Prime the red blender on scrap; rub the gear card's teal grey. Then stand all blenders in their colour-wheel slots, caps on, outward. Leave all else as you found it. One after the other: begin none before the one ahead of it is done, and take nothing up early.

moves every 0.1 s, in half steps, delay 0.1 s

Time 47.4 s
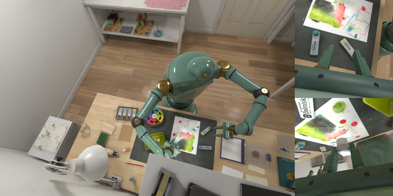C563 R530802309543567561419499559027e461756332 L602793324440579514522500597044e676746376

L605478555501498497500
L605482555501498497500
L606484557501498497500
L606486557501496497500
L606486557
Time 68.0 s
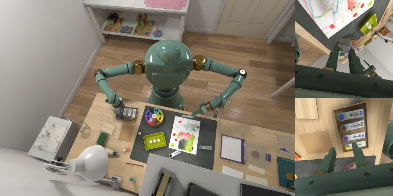C563 R423785366500600500511500599038e385741428 L561789357426565485448430451023e652752419

L426492535455554479500
L425494533453554480500e464478442
L427498532453552480500
L426498530452552478500
L425498528454552477500
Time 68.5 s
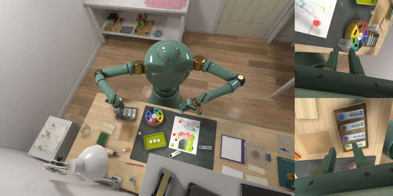C563 R423785366500600500511500599038e385741428 L540788366434575490425436516023e644748404

L426502526455554479500
L424502522455554479500
L425504519455552479500
L425504515455552479500
L434506509460546481500
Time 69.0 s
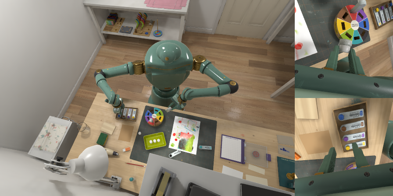C563 R423785366500600500511500599038e385741428 L519789372446583486439472574023e624739386

L443506505466538485500
L458504500474530488500
L471502500483520492500
L485502500492510497500
L496498500496504500500
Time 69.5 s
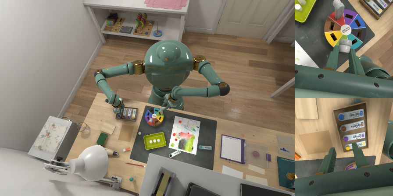C563 R423785366500600500511500599038e385741428 L507791372451585481461499592023e605732378

L500498500
L501498502500500500500
hold
hold
L491508500500502500500
L483516497501502502500
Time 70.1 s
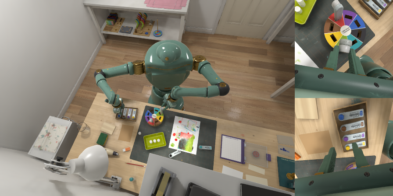C563 R423785366500600500511500599038e385741428 L506791372451585480463500593023e605731378

L486518498501502502500
L496514502
L501512502
L501512502
L501508502
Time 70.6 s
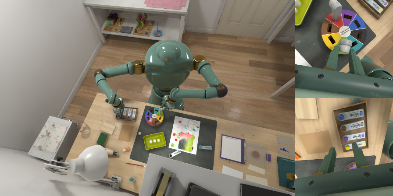C563 R423785366500600500511500599038e385741428 L504795372450585481464499593023e602734377

hold
hold
hold
L500512500
L500524500
L500526500
